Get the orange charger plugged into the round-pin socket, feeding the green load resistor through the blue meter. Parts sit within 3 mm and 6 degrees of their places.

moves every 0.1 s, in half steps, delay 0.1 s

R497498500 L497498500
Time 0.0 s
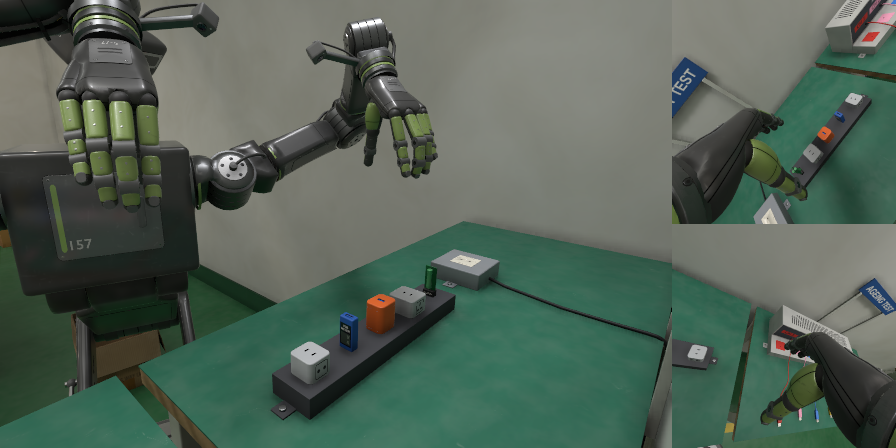C516 R451517350499600500545500411096t515488623i521606624m504606625r487607622l472604602e372491344 L519521412499600500456499590096t515512623i521394624m504394625r487393622l472396602e504509499

hold
Li501500500r500511501l500502501
Li502500500m501500500r500542494l502524507
Li502500500m502500500r502563467l506554496
Lr503549448l507560468
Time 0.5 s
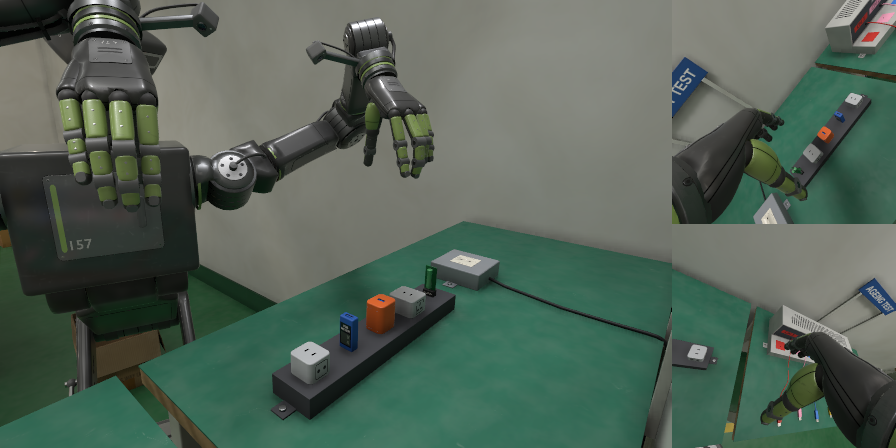C516 R451517350499600500545500411096t515488623i521606624m504606625r487607622l472604602e372491344 L519521412499600500456499590096t515512623i523395624m505394625r487425619l473413608e504509499

Lr502521458l505536455
Ll501510466
Ll500499485
Lt500499500i500501500m500501500r500499495l500499494
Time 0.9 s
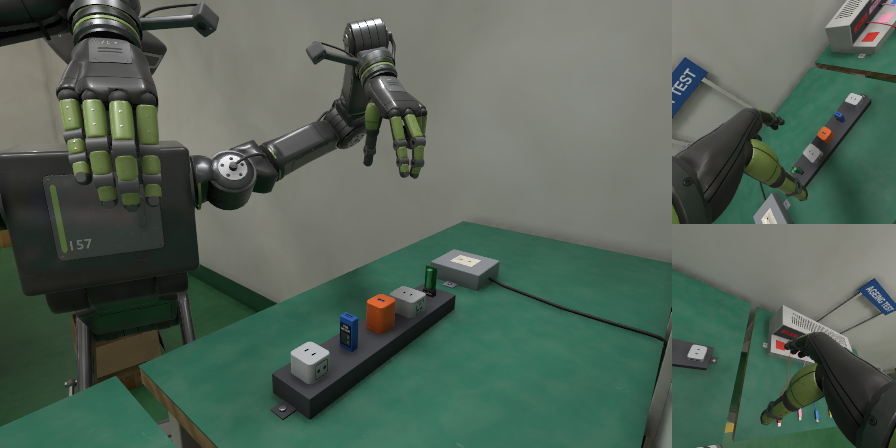C516 R451517350499600500545500411096t515488623i521606624m504606625r487607622l472604602e372491344 L519521412499600500456499590096t515512623i523394624m506394625r490461570l479462564e504509499

R488500494e489494498 L502514503500498500500t500488501i500515501m500512500r500499496
R471500485e465486497 L504538509500494500500
R450498478e440478498 L507562515500492500500t500486501i501512500m500512500e491538527
R435498471e428482495 L508580517502490499500t500495500m500505500e472522542
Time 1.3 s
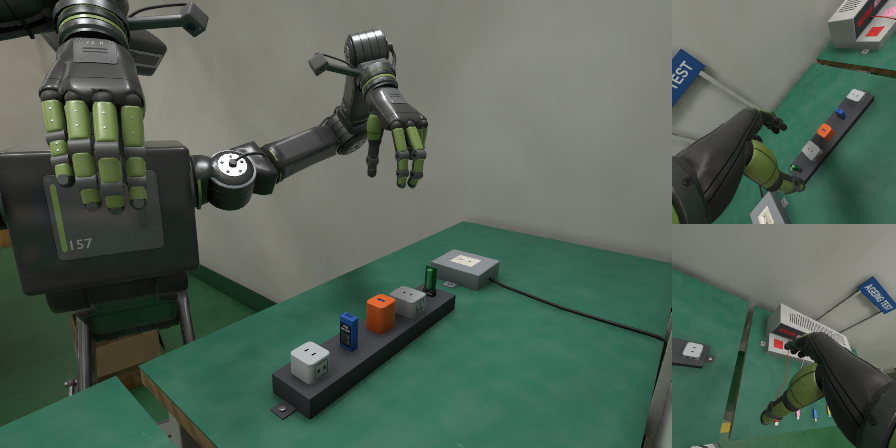C516 R446518347499600500545500411096t515488623i521606624m504606625r487607622l472604602e364488343 L520529414499600500453499588076t515499624i523410625m506406625r490460566l478461560e503515503

R433496468e430496488 L505592514500486497500t500495500m500505500
R443498471e447506487 L498600501500486497500t500497500i500502500m500501500
R460500480 L489598478500486500500t500486500i499507500m500506499r500500498l501499498
R482500489 L470580447500486500500t500496500i499502500m500502500r500500499l501500500
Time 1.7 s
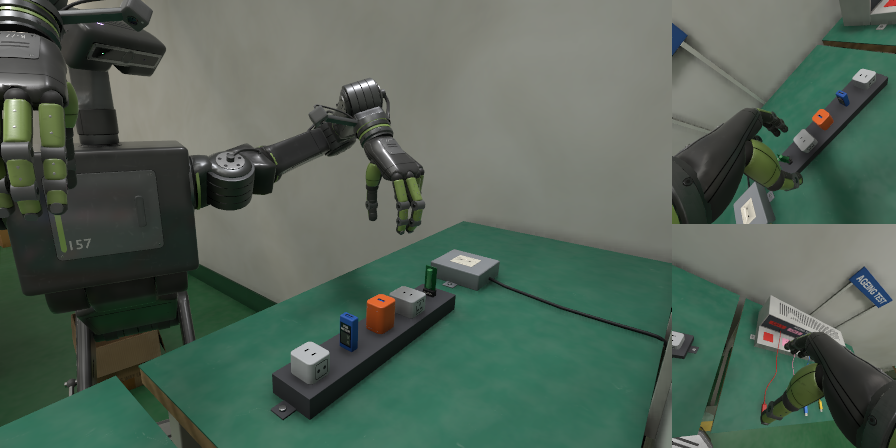C516 R434517342499600500545500411096t515488623i521606624m504606625r487607622l472604602e353488341 L520548415500600500445500584068t515494624i524413625m506410625r490460566l478461559e498515509

L459552430500486500500t500502500i500498500r500500501l500500501
L462524434500488500500r500500501
L467504440500492500500t500504500
L469498446500492500500
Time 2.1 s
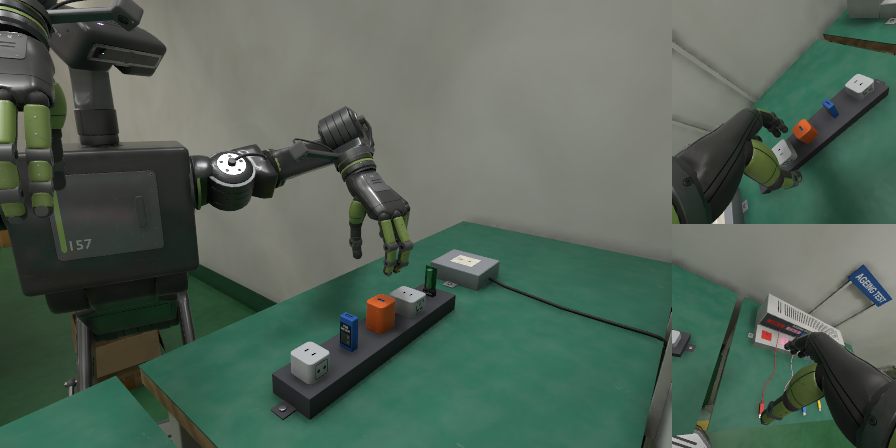C516 R433517341499600500545500411096t515488623i521606624m504606625r487607622l472604602e351488341 L513557402500600500438500578065t515493625i524413625m506412625r490460566l478461560e509520498

L466500445500490500500e562624367
L463500438500488500500e543604352
L457498430500490500500e524560356
L451504422500490500500e510526364
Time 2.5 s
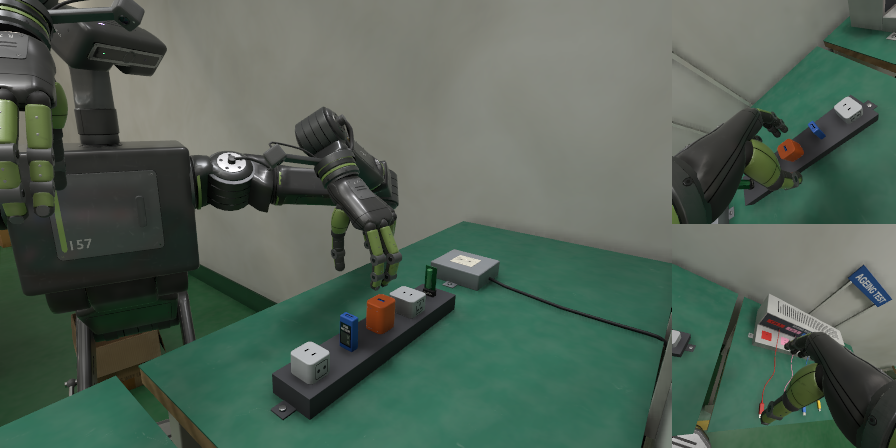C516 R433517341499600500545500411096t515488623i521606624m504606625r487607622l472604602e351488341 L506558389499600500432500573066t515494625i524413625m506412625r490460566l478461560e522543470

L447508417502488499500e503496379
L451512422e494482396
L456512433499496498500e494482426
L464516447e493480448
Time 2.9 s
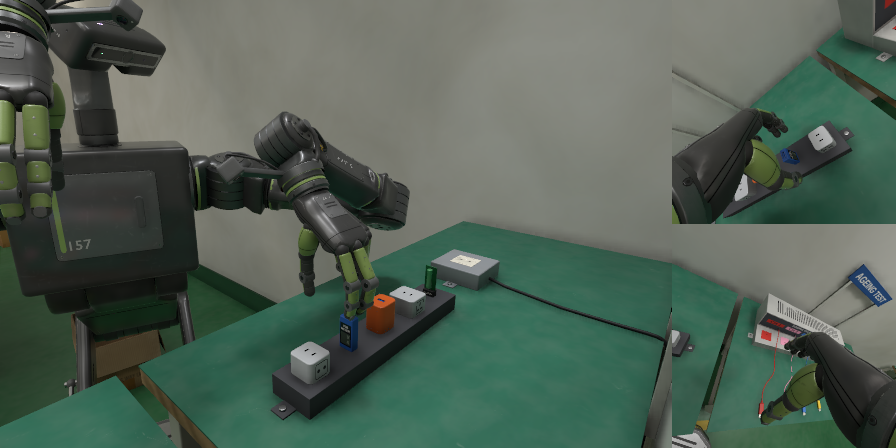C516 R433518341499600500545501411096t515488623i521606624m504606625r487607622l472604602e351488341 L496560371500600501427500569066t515494625i524413625m506412625r490460566l478461560e523544443

L474512459e495480466
L481508472e496484478
L485508481e496490485
L490504490
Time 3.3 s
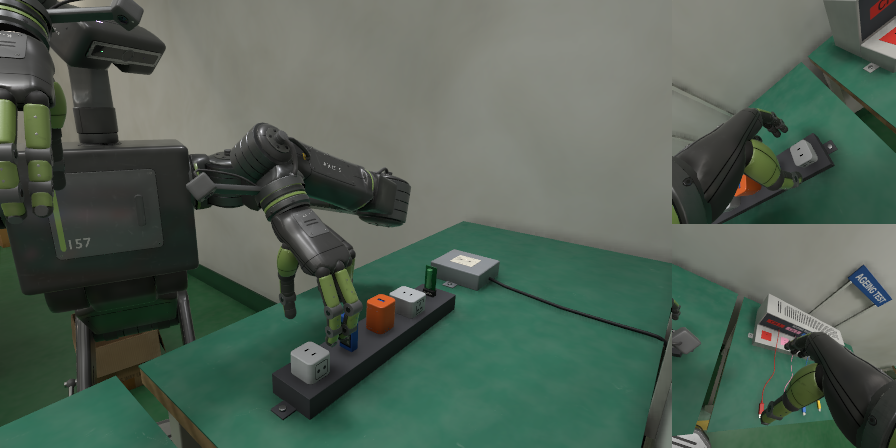C516 R433518341499600500545501411096t515488623i521606624m504606625r487607622l472604602e351488340 L491563363500600500427500568066t515494625i524413625m506412625r490460566l478461560e521540434

hold
hold
hold
hold
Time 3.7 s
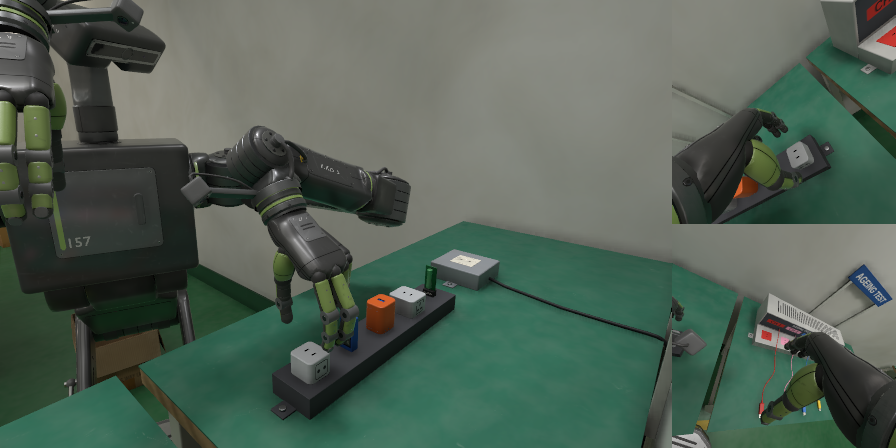C516 R433518341499600500545501411096t515488623i521606624m504606625r487607622l472604602e351488340 L490563362500600500427500568066t515494625i524413625m506412625r490460566l478461560e521540433

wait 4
R495496504 L498496501
L497496502
R496496501
L497496500
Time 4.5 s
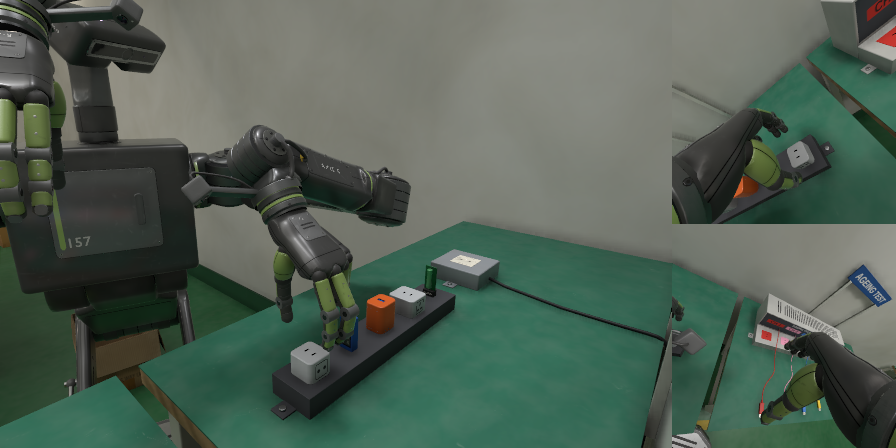C516 R433517341499600500545500411096t515488623i521606624m504606625r487607622l472604602e351487340 L490563362500600500427500568066t515494625i524413625m506412625r490460566l478461560e521540433

hold
Lt500498500i500503500m500502500
L498510501500502500500t500495500i500505500m500505500e502498509
L500524500i500505500e505492516
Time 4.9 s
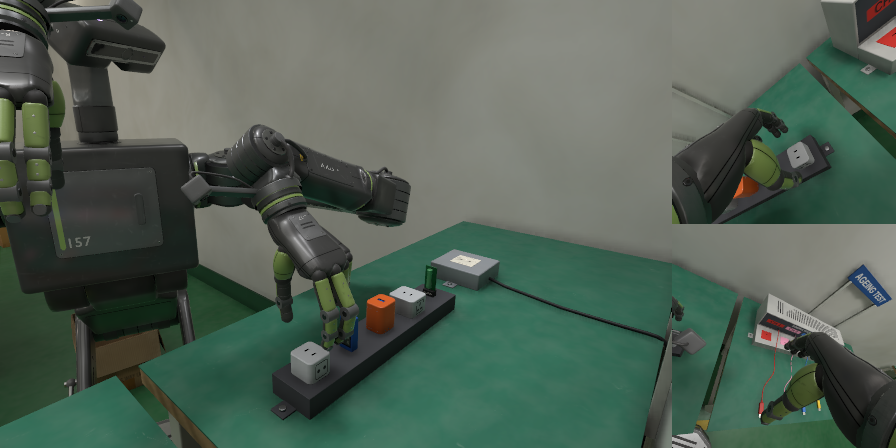C516 R433517341499600500545501411096t515488623i521606624m504606625r487607622l472604602e351487340 L490564362500600500427500569062t515492625i524415625m506414625r490460566l478461560e521540434

L502536499500502500500t500496500i500505500m501505500
L502542499t500496500i500505500m501505500
L500536500t500496500i500505500m500505500
L500526500t500496500i500505500m500505500
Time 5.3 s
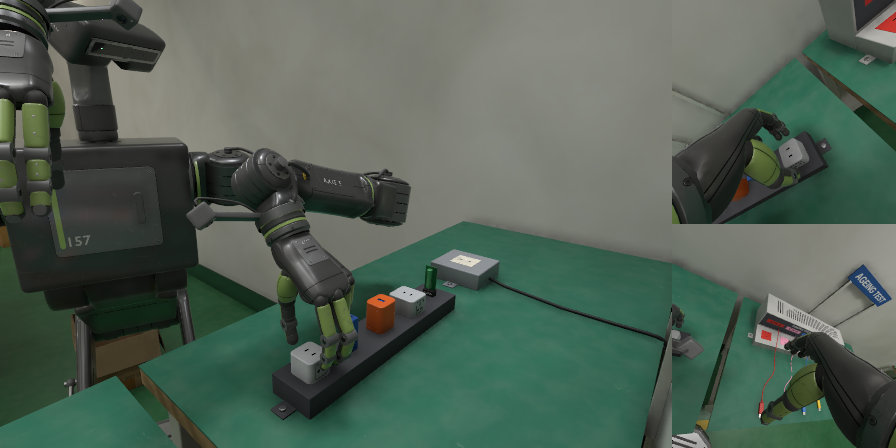C516 R433517341499600500545501411096t515488623i521606624m504606625r487607622l472604602e351487340 L491573362500600500428500569050t515487625i524422625m507421625r490460566l478461560e521541436

L498514501t500496500i500505500m500505500
L498506501t500496500i500505500m500505500
L496502501t500496500i500505500m500505500
Lt500496500i500505500m500505500
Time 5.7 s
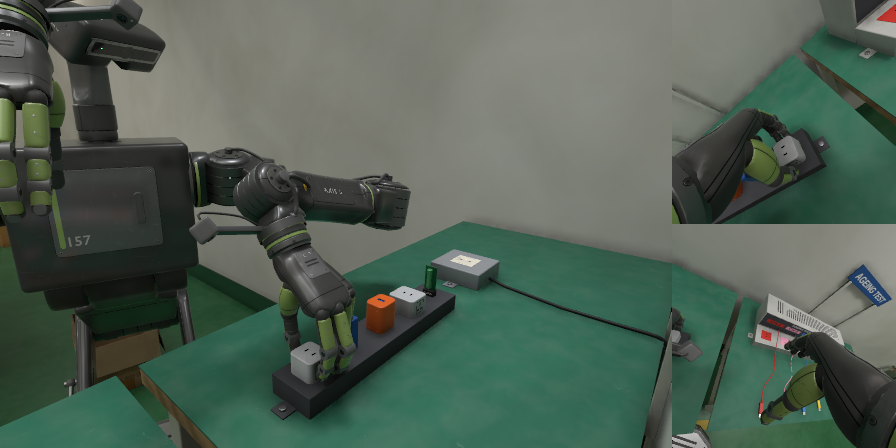C516 R433517341499600500545501411096t515488623i521606624m504606625r487607622l472604602e351487340 L491575362500600500428500569041t515483625i524427625m506426625r490460566l478461560e521542437

Lt500495500i500505500m500505500
Lt500500499i500499500m500502500
Lt501492499i499503499m500503499r500500499l501500499
L498498501t501484497i499507499m500506498r500500497l501500497
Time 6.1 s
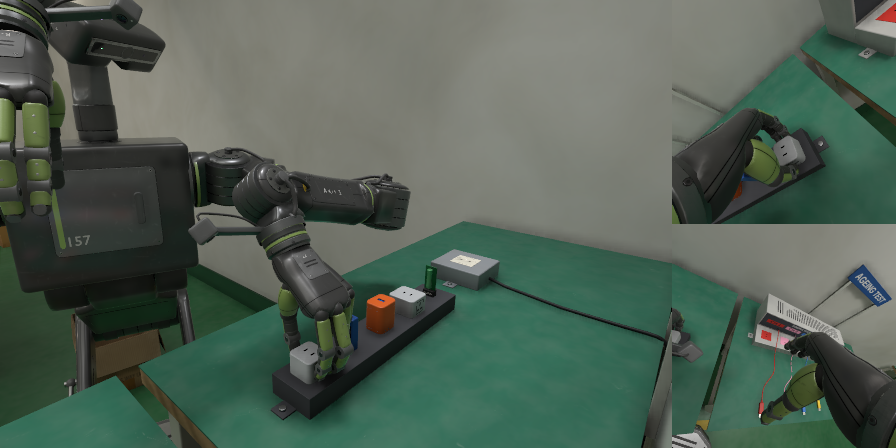C516 R433517341499600500545501411096t515488623i521606624m504606625r487607622l472604602e351487340 L491575362500600500428500569038t515482624i524429626m506430626r490460566l478461560e521543437

Lt502477494i499511497m499510496
Lr500500497l501500497
Lt501478495i499512497m499511496r500500497
Lr500500497l501500498
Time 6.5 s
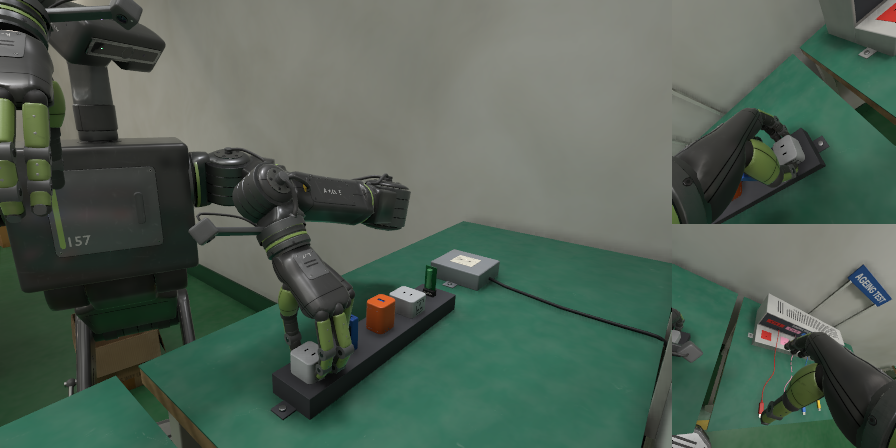C516 R433517341499600500545501411096t515488623i521606624m504606625r487607622l472604602e351487340 L491575362500600500428500569035t515480624i524430625m506430625r490460563l479461556e521543437

Re501508504 Lr500500497l500500498e500508497
L498484501
L498468501t502477495r500499497l500500498
L498442501
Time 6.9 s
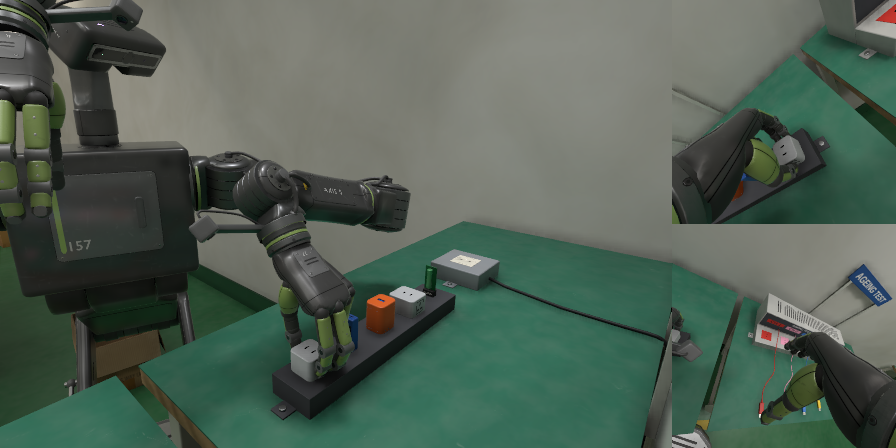C516 R433517341499600500545500411096t515488623i521606624m504606625r487607622l472604602e351488341 L491572362500600500428500569035t515480624i524430625m506430625r490460559l479461554e521543436

L501420504e500458490
Re500500500 L512410519r500499498l500499499e504442512
L527412535e510434546
L545438556e511460574
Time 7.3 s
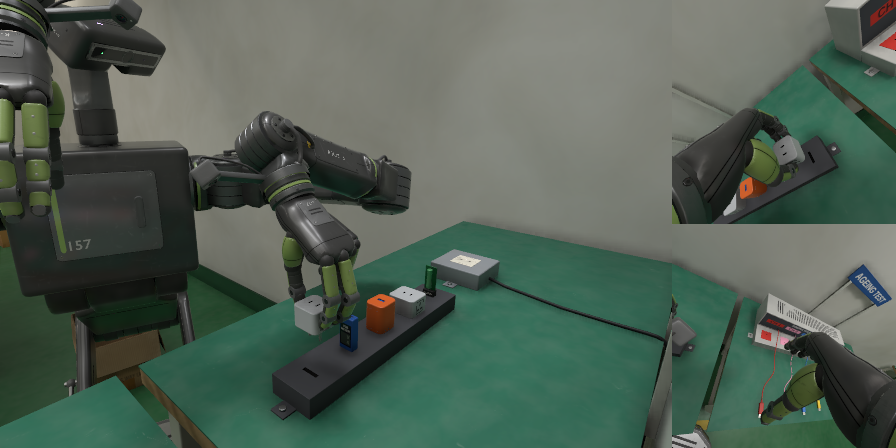C516 R433517341499600500545501411096t515488623i521606624m504606625r487607622l472604602e351488341 L494555366500600500428500569035t515480624i524430625m506430625r490459557l479460552e522531439

L560472572r499499499l500499499e510492598
L569492581e505506619
L570500582
L569498583
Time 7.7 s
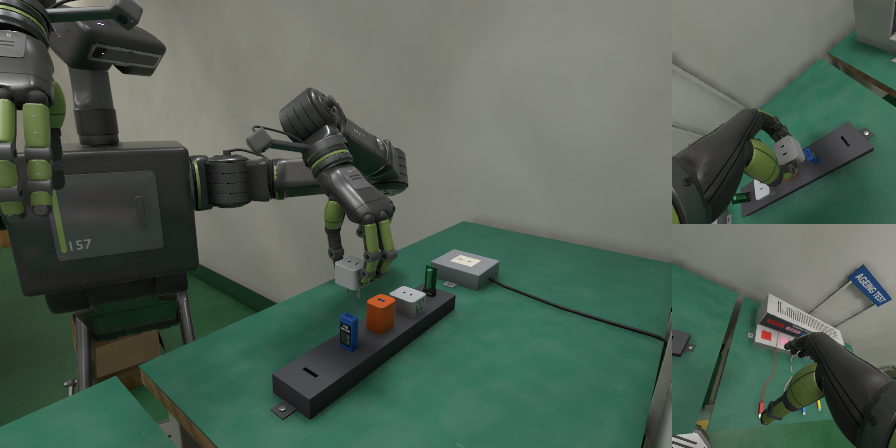C516 R433517341499600500545501411096t515488623i521606624m504606625r487607622l472604602e351488341 L507551380500600500428500569035t515480624i524430625m506430625r490458556l478459551e524530457

L566500583
L568500582502498499500
L569500581
L569500581
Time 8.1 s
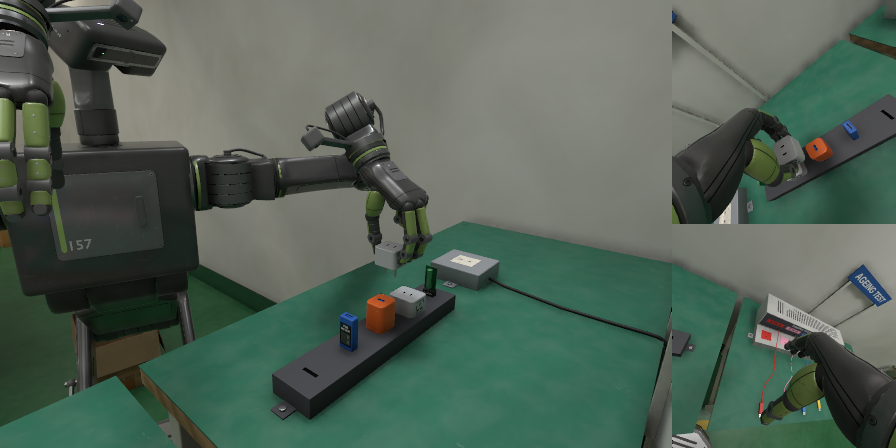C516 R433517341499600500545501411096t515488623i521606624m504606625r487607622l472604602e351488341 L524552400500600500427500569035t515480624i524430625m506430625r490458556l478459551e516533487

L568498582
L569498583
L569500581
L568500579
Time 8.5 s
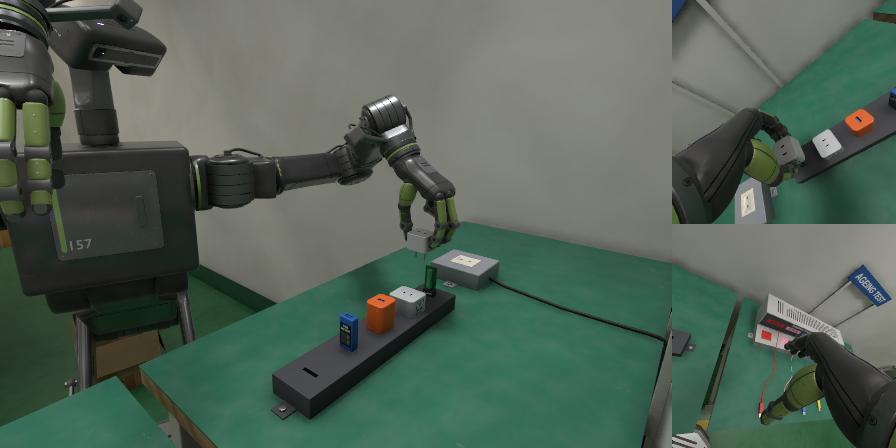C516 R433517342499600500545500411096t515488623i521606624m504606625r487607622l472604602e351488341 L538552416500600500427500569035t515480624i524430625m506430625r490458556l478459551e508533501

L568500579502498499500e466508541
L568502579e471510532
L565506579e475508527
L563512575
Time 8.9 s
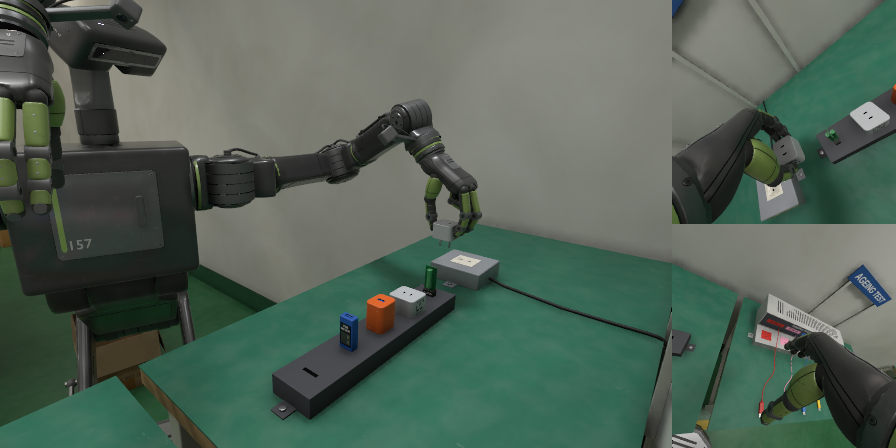C516 R433517342499600500545500411096t515488623i521606624m504606625r487607622l472604602e351488341 L555553436500600500427500568035t515480624i524430625m506430625r490458556l478459551e499534511

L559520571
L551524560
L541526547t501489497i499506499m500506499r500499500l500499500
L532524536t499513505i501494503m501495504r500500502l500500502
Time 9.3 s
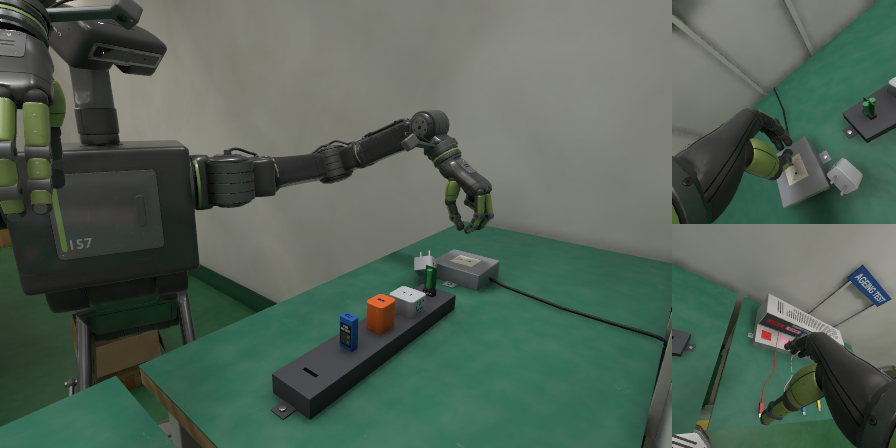C516 R433517342499600500545500411096t515488623i521606624m504606625r487607622l472604602e351488341 L565558448500600500427500568002t517458620i523442623m505441622r490458556l478459551e497534513

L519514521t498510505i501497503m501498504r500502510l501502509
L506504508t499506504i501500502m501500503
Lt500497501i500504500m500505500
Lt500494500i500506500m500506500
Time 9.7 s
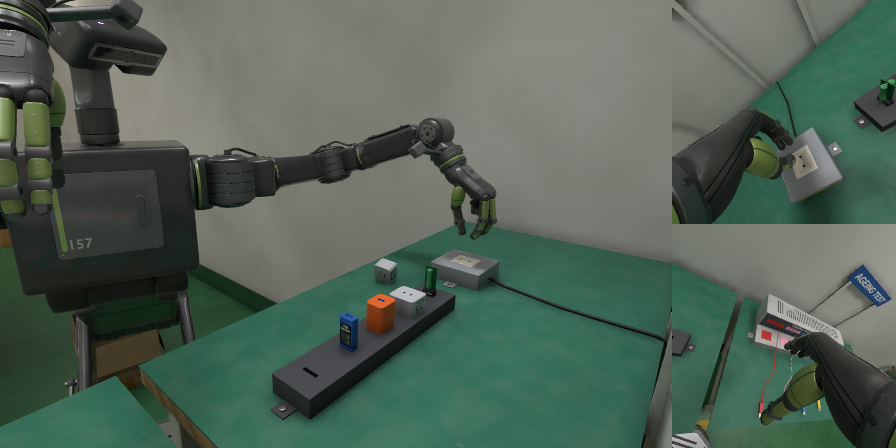C516 R433517342499600500545500411096t515488623i521606624m504606625r487607622l472604602e351488341 L569561453500600500427500568012t515467625i524440626m507440626r490460565l479461559e496535514

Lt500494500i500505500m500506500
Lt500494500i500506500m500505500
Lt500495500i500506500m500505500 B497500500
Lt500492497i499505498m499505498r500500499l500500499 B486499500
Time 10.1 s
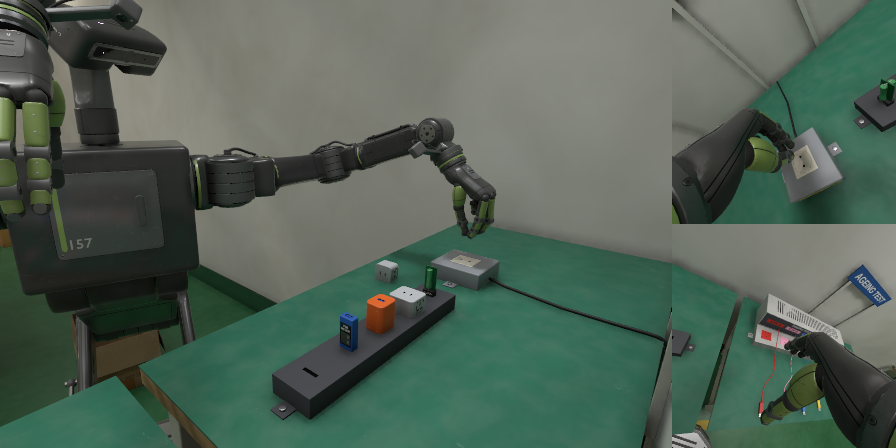C516 R433517342499600500545501411096t515488623i521606624m504606625r487607622l472604602e351488341 L569561453500600500427500568000t515459625i524447626m507447626r490460566l479461560e496535514

Lt501484494i498509497m499509496r500500497l500500497 B471497500
Lt502483493i498509496m499509495l501500497 B458495500
Lt501492497i499505498m500504498r500500497l501499497 B452495500
Lt500497499i499502499m500502499r500500497l501499498 B454495500
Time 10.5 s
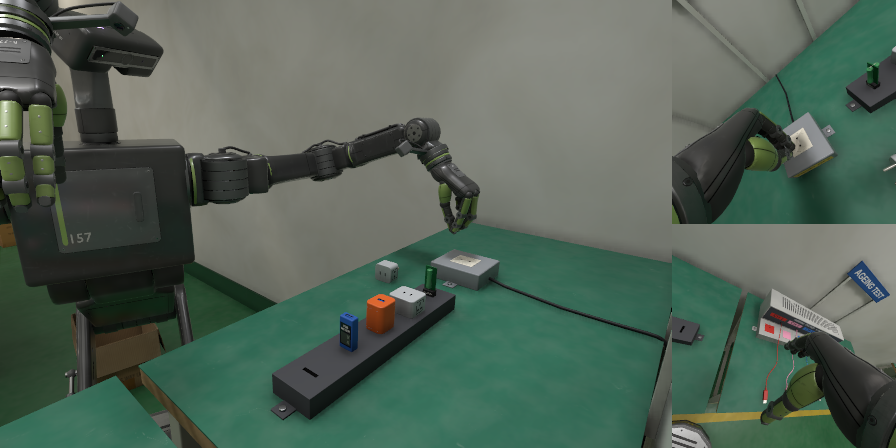C516 R425517353499600500545501411096t515488623i521606624m504606625r487607622l472604602e345488350 L562561464500600500427500568000t515456624i524450625m506450625r490460563l479461557e489535524

Ll500500498 B462496500
Lt500497499i500501500m500501500r500499498l500500498 B476497500
hold
Li500502499
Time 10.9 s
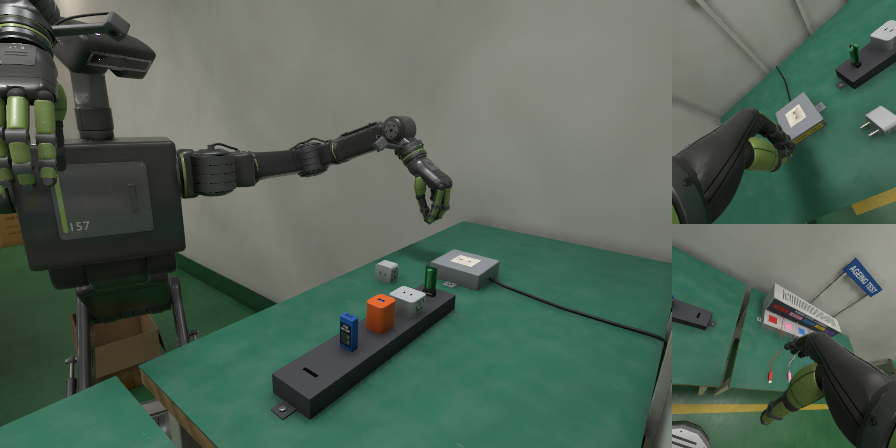C516 R417517366499600500545500411096t515488623i521606624m504606625r487607622l472604602e336488364 L553561477500600500427500568000t515457624i524448626m506449626r490459560l478460554e481535538

Lr500499500
Li499502499r500500501l500500501
hold
hold
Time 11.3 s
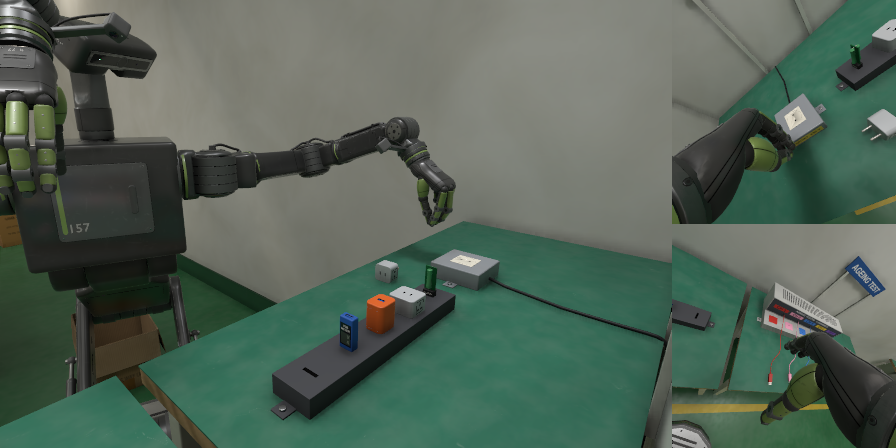C516 R418517364499600500545501411096t515488623i521606624m504606625r487607622l472604602e336488364 L555561475500600500427500568000t515457624i524449625m506449626r490459560l478460555e481535537

Ll501500500
hold
hold
hold
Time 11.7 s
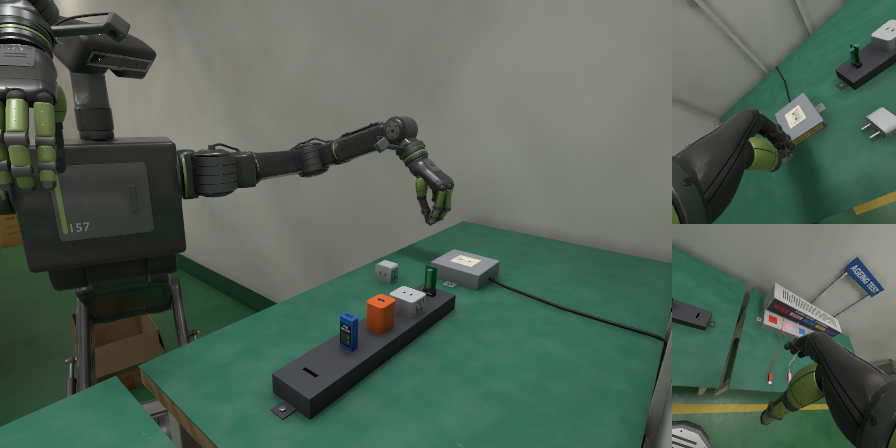C516 R418517365499600500545500411096t515488623i521606624m504606625r487607622l472604602e336488364 L554561476500600500427500568000t515457624i524449625m506449626r490459561l479460555e481535537

L491500492505500496500t500497499i500501500
L482502483508500491500t500509501i501490502m501490501r500500502l500500501
L473504475515500486500t500527502i502475502m501476501l500500502
L469506469519498483500t500535500i501471500m500467500r500500502
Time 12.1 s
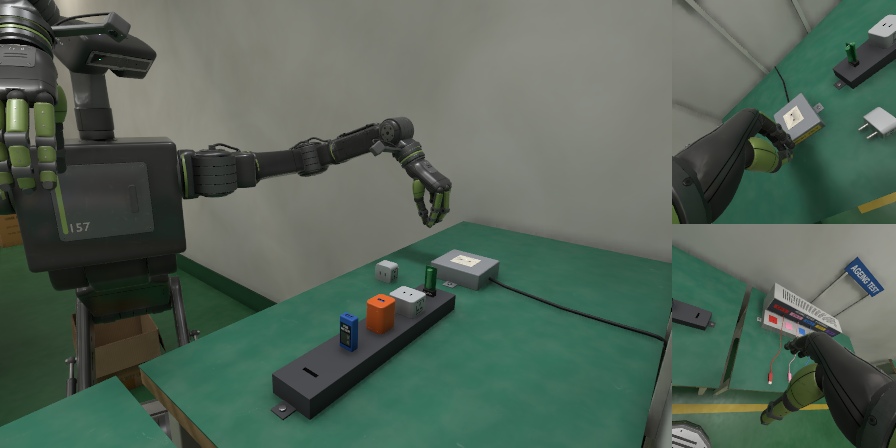C516 R418517365499600500545500411096t515488623i521606624m504606625r487607622l472604602e336488364 L552562474504600505426500568004t515462625i525443627m507443626r490459562l479460556e480534538

L462508461523498477500t500527499i499477498m499474499r500500502l500500502
L457512457526500475500i498486498r500500502
L455514454529500475500r500500502l500500502
L456514456527498477500r500500502
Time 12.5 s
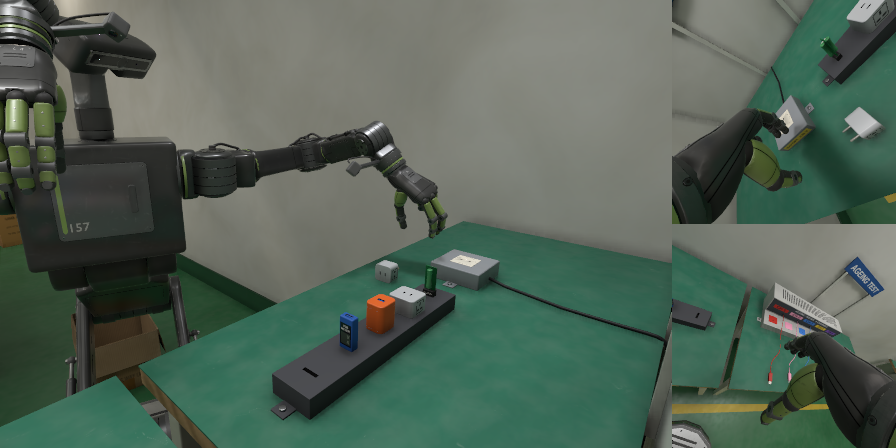C516 R418517365499600500545500411096t515488623i521606624m504606625r487607622l472604602e336488364 L544564466521595523426500567065t515493625i524414626m506413626r490459564l478460558e480531538

L457516457526498478500l500501501
L460516460524498479500r500501501
L464514462523500480500
L466514465521500481500l501500500
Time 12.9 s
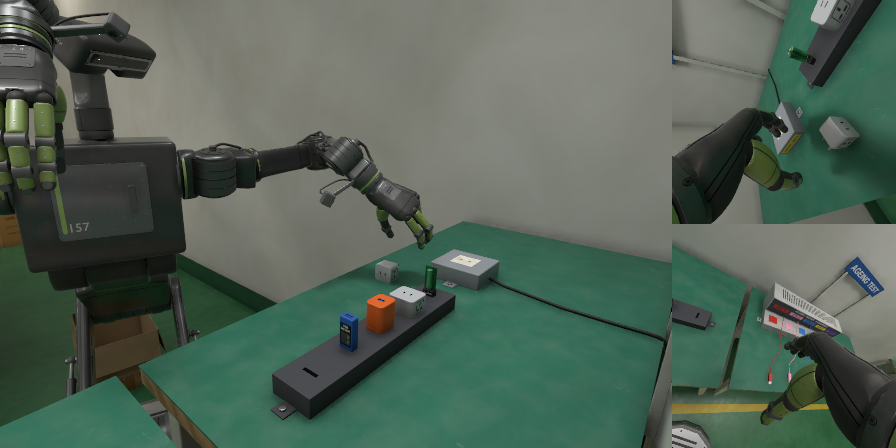C516 R418517365499600500545500411096t515488623i521606624m504606625r487607622l472604602e336488364 L536568458536584541425500566067t515495624i524413625m506412626r490460566l478461559e487529531

L470514470519498483500
L473512475516498485500
L476512475516500488500
L479512479514500489500
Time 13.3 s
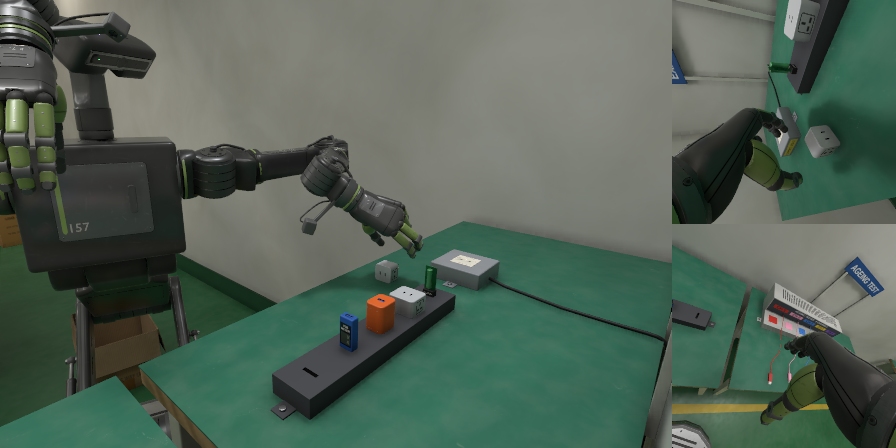C516 R418517365499600500545500411096t515488623i521606624m504606625r487607622l472604602e336488364 L530571452546571553425500566067t515495624i524412625m506412626r490460566l479461559e497531518

L482510483512500489500
L482506486508500491500
L486504488506500495500
L491504492505498496500
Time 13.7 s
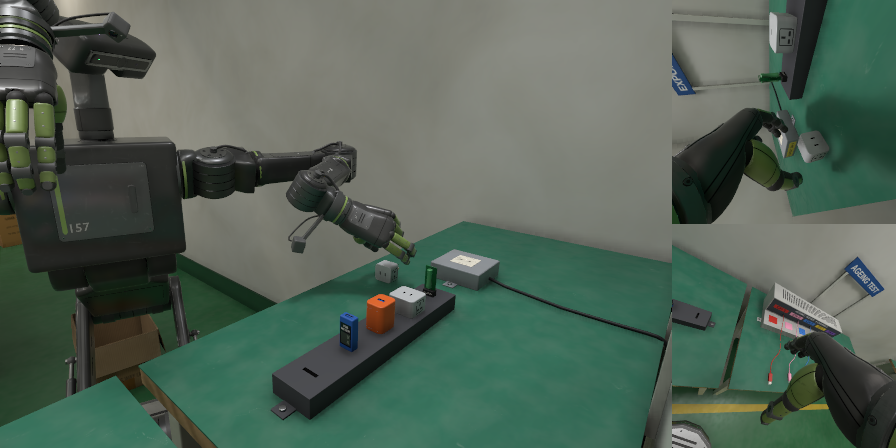C516 R418517365499600500545500411096t515488623i521606624m504606625r487607622l472604602e336488364 L527572449551564557425500566067t515495624i524412625m506412626r490460566l479461559e501534511

L494504495
L494502495502500499500
hold
hold
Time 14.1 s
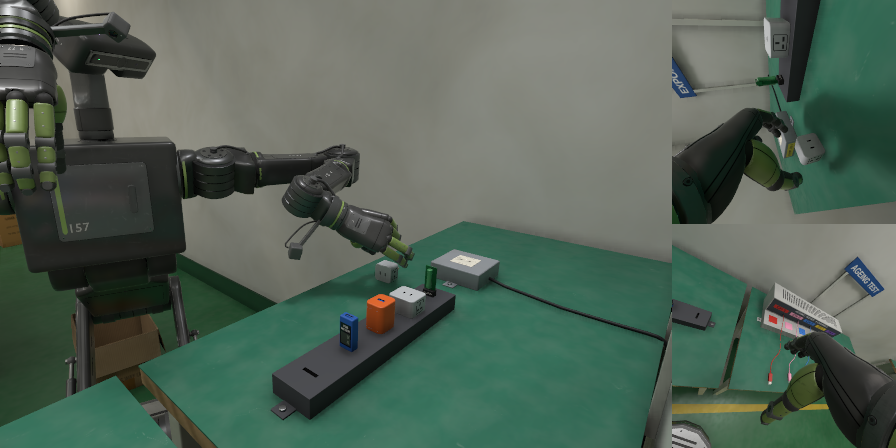C516 R418517365499600500545500411096t515488623i521606624m504606625r487607622l472604602e336488364 L526573448551563559424500566067t515495624i524412625m506412626r490460566l479461559e502535509

hold
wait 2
L496508501t500495500i500505500m500505500
L494522502
L496530501t500495500i500505500m500505500
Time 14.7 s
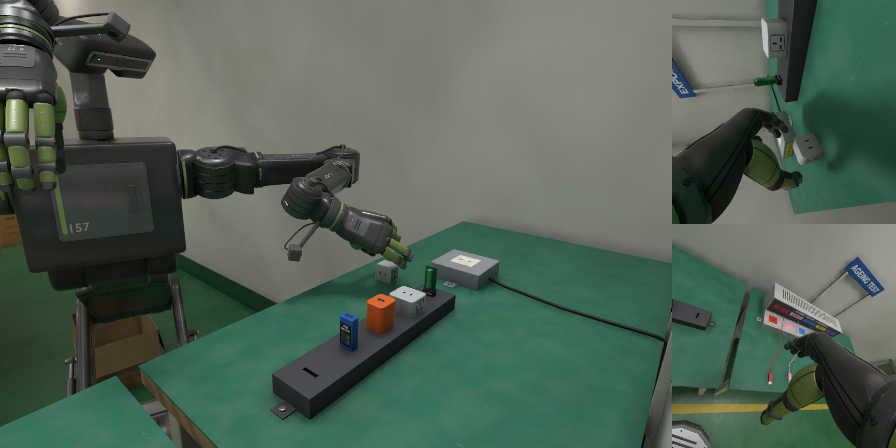C516 R418517365499600500545500411096t515488623i521606624m504606625r487607622l472604602e336488364 L526575448551563559424500566062t515492624i524415625m506415626r490460566l479461559e502535509

L496530501t500496500i500505500m500505500
L497524500t500496500i500505500m500505500
L498516501t500496500i500505500m500505500
L498508501t500496500i500505500m500506500
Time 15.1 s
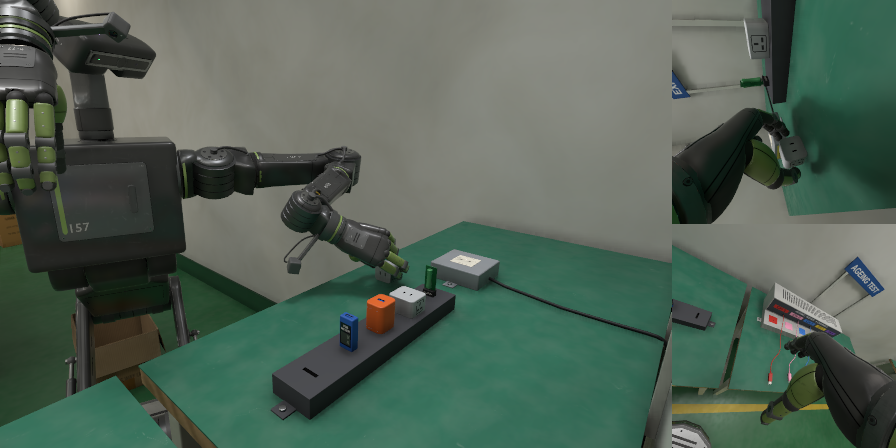C516 R418517365499600500545500411096t515488623i521606624m504606625r487607622l472604602e336488364 L525581448551563559424500566051t515487624i524422625m506421626r490460566l479461559e502536508

L497504500t500496500i500505500m500506500
Lt500496500i500505500m500506500
Lt500496500i500505500m500506500
Lt500496500i500505500m500506500
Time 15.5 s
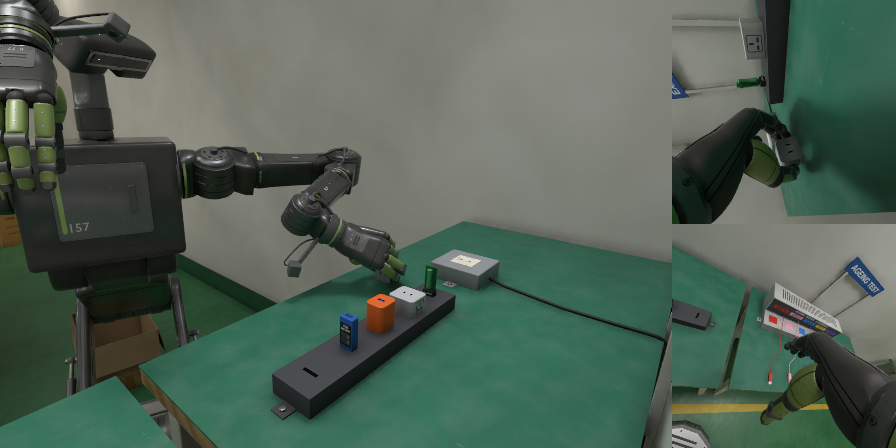C516 R418517365499600500545500411096t515488623i521606624m504606625r487607622l472604602e336488364 L525582448551563559424500565039t515482624i524428626m506428626r490460566l479461559e503536508

Lt500501500i500505500m500501500
Lt500495499i500502499m500503498
Lt501484497i499505498m500507497r500500498l500500498
Lt502475494i499509497m500510496r500500497
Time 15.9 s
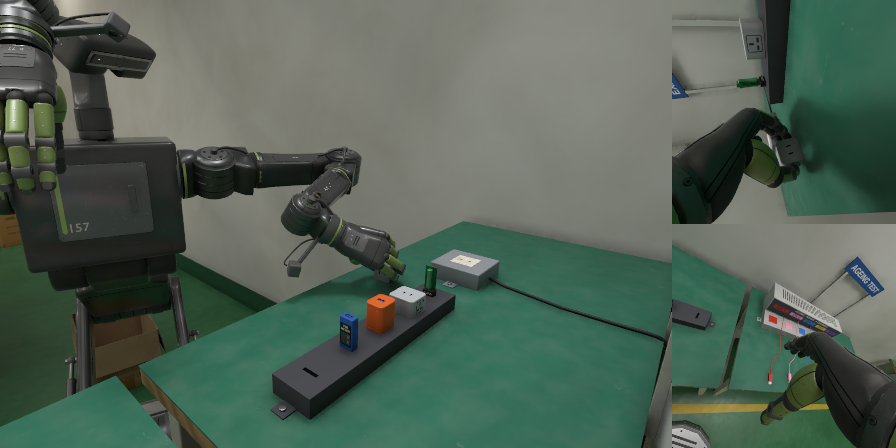C516 R418517365499600500545500411096t515488623i521606624m504606625r487607622l472604602e336488364 L525582448551563559424500566036t515482624i524431625m506431625r490460566l479461559e503536508

Lt502474493i499511497m500511496r500500497l501500497
Lt501475494i499512497m500512496r500500497
Lr500500497l501499498
L498496501r500500497l500500498
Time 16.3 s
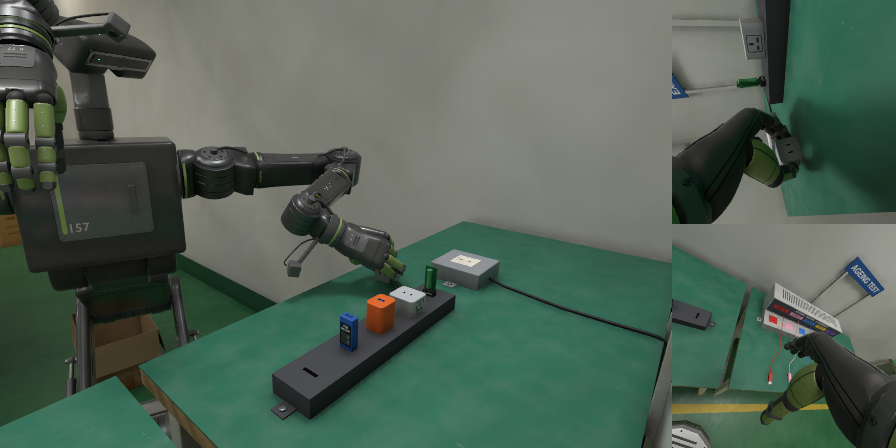C516 R418517365499600500545500411096t515488623i521606624m504606625r487607622l472604602e336488364 L525582448551563559424500566035t515480624i524431625m507431625r490460562l479461556e503536508

L500488503t502475494r500500497l500500498
L501480502498502501500
L504468505495502504500r500499497l500499498
L509458508492500506500
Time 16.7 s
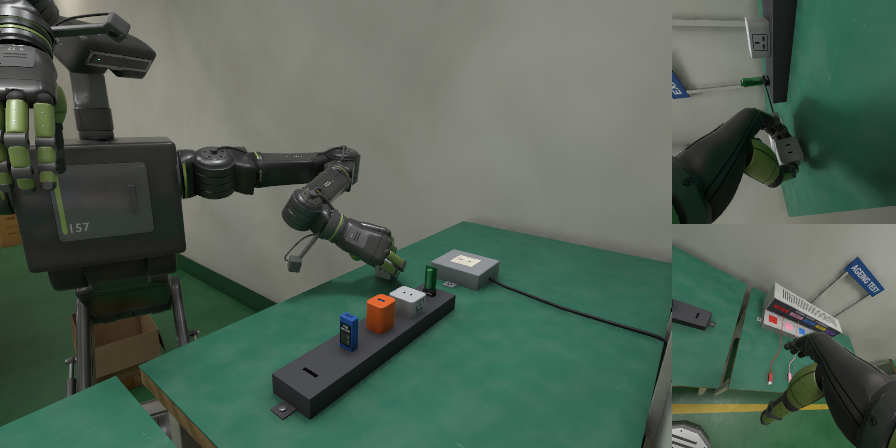C516 R418517365499600500545501411096t515488623i521606624m504606625r487607622l472604602e336488364 L526579449551564557425500566034t515480624i524431625m507431625r490460559l479460553e501534510

L519452508485500514500
L532452506479500521500r499499499l500499499
L541458504474500525500e474496548
L548464501473500523500e476500538
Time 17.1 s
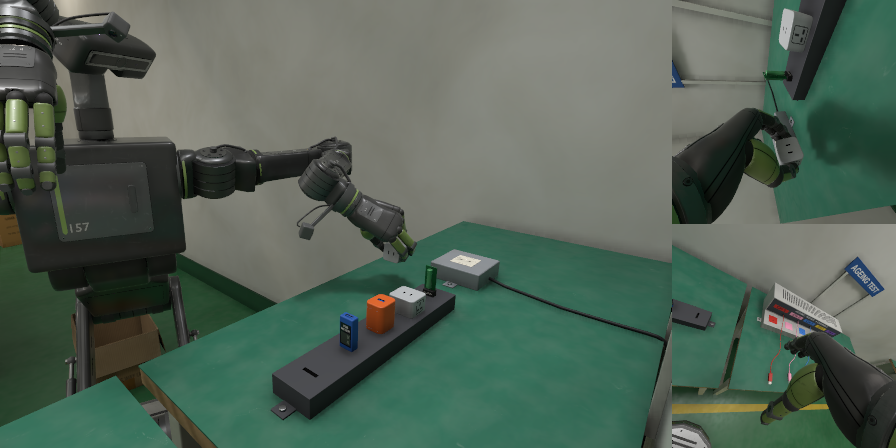C516 R418517365499600500545500411096t515488623i521606624m504606625r487607622l472604602e336488364 L531571450542576549425499566034t515480624i524431625m507431625r490459557l478459552e498531517

L553474497473502523500t503475494r500498499
L555480496473502523500
L555482496473502523500
L556482495473502523500
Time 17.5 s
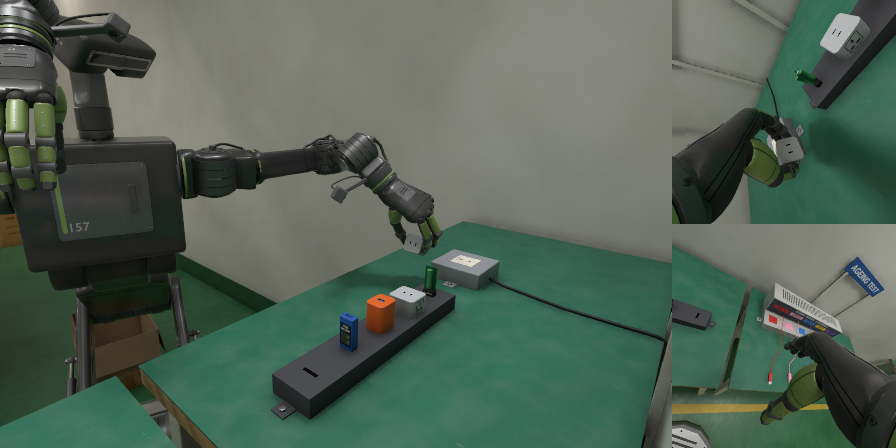C516 R418517365499600500545500411096t515488623i521606624m504606625r487607622l472604602e336488364 L542566449526591531426499567034t516480624i524431625m507431625r490457556l478458551e494531523

L555482496474500522500
L555484496474500522500
L553488500473500523500
L549488505473502523500
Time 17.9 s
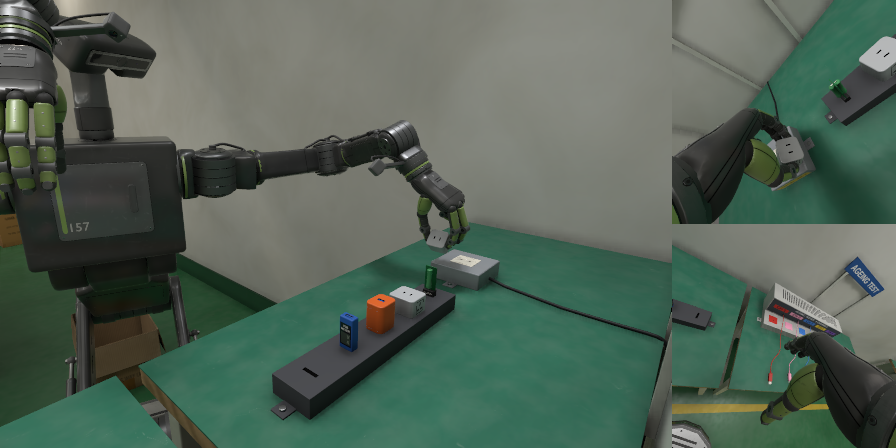C516 R418517365499600500545500411096t515488623i521606624m504606625r487607622l472604602e336488364 L555563447507599509426499567034t516480624i524431625m507431625r490457556l478458551e495532522

L544492512474502525500
L539494515475500524500
L536496518474500522500
L532498519473500523500
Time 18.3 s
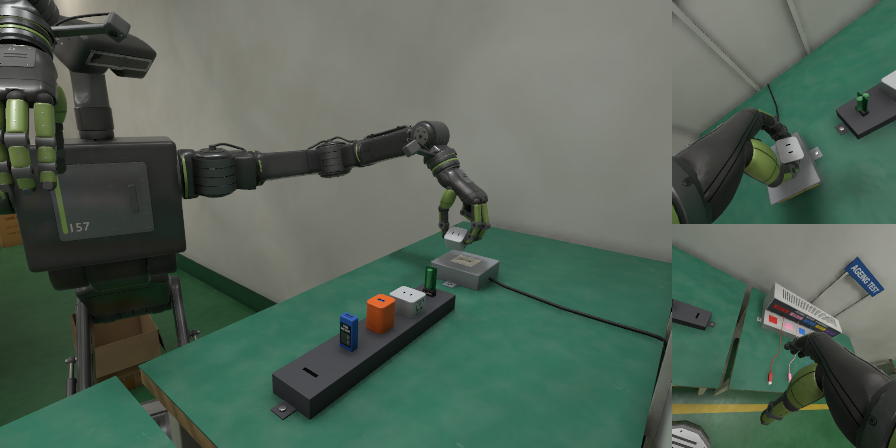C516 R418517365499600500545500411096t515488623i521606624m504606625r487607622l472604602e336488364 L564562449488599489427499568034t516480624i524431625m507431625r490457556l478458551e497532519

L525500519473500523500
L520502520474500522500
L517502519474502522500
L515502516473502523500
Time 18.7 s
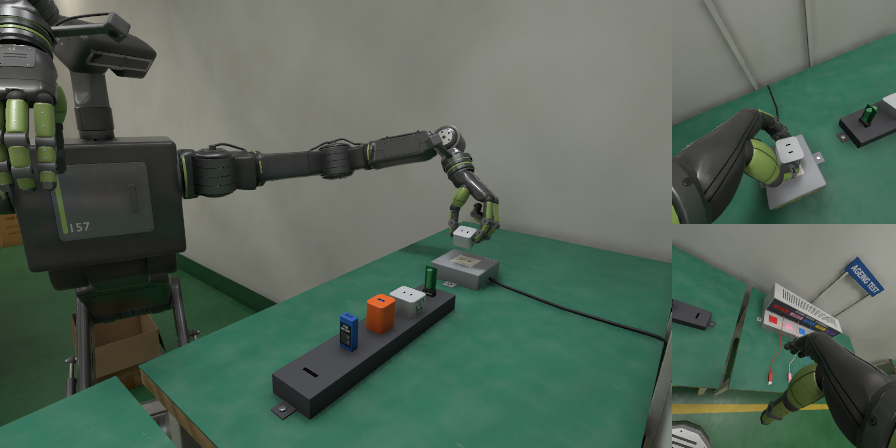C516 R418517365499600500545500411096t515488623i521606624m504606625r487607622l472604602e336488364 L569563453473592472427500568034t516480624i524431625m507431625r490457556l478458551e498533516

L513502513474500525500
L508502511475500524500
L503500508484500515500
L502498506492500506500
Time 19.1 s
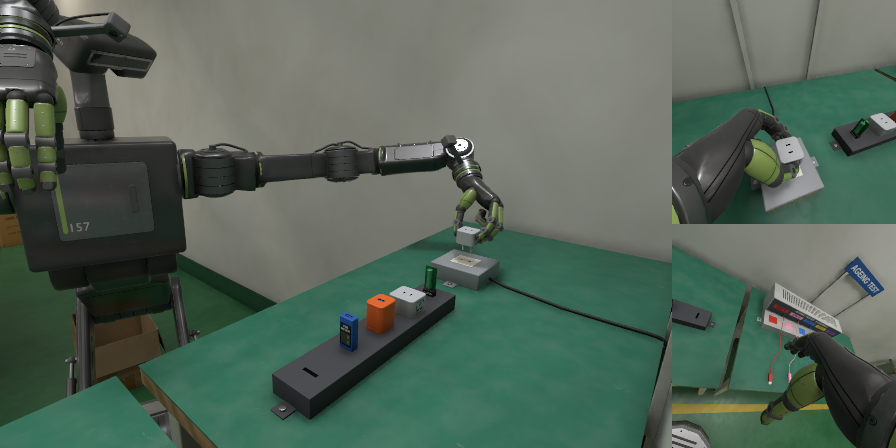C516 R418517365499600500545500411096t515488623i521606624m504606625r487607622l472604602e336488364 L571563455458579456427500569034t516480624i524431625m507431625r490457556l478458551e502533510

hold
hold
hold
hold
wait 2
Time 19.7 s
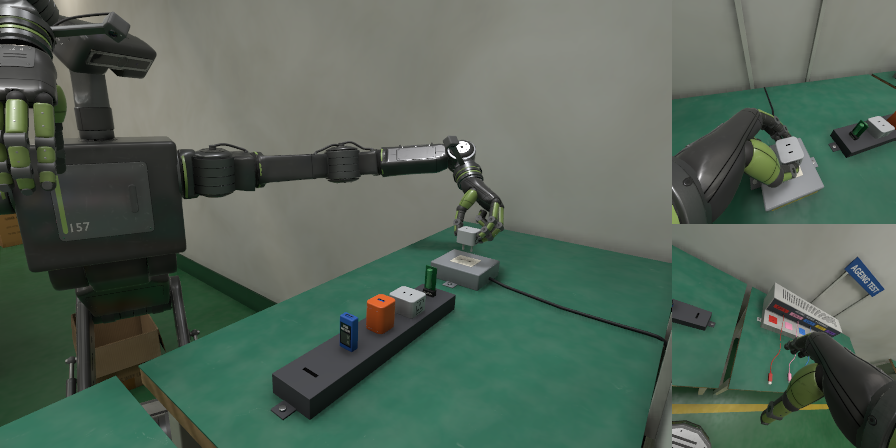C516 R418517365499600500545500411096t515488623i521606624m504606625r487607622l472604602e336488364 L572563455457578454427500569034t516480624i524431625m507431625r490457556l478458551e502534508

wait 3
L496506498
L494516499500498500500t502476494i499511497l500500499
L496520501
L497516502
